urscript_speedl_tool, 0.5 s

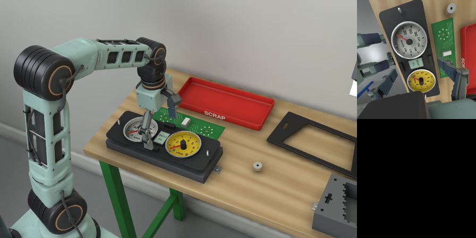R -152 1105 1070, 0 100 -1, 49 1 87, 124. Base. Camera 1163, -6 70 71, 100 9 0

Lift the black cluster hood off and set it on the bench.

speedl(in_tool([0.002, -0.001, 0.030, 0.00, 0.00, 0.00]), a=5)
rq_move(25)
set_base([0.000, 0.000, 0.000])
